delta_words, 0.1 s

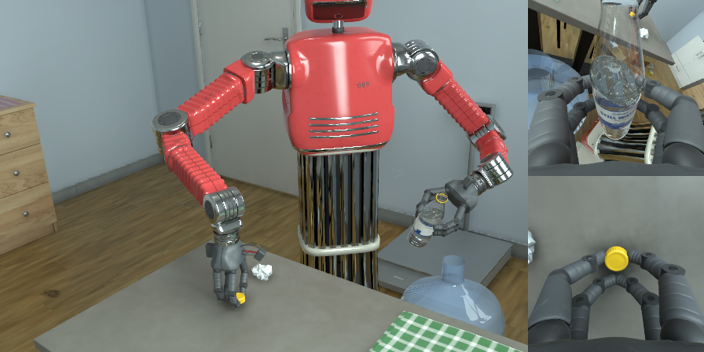R -117 757 1153, 0 100 0, -29 0 -96, 23, tips 19 -19 146, 18 21 146, -18 3 145, -18 -6 145. L 401 698 1378, -83 45 -33, -54 -49 68, 47, tips 18 32 145, 18 -31 146, -18 -32 146, -18 34 146. Camera 1521, -2 37 93, 100 6 0

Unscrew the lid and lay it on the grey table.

R left 1 down 7 tipaway 0 close 15t499530485i499457474m500461469r500538470 L right 5 down 8 away 3 tipaway 1 close 15t500472491i500544480m500543481r500456482
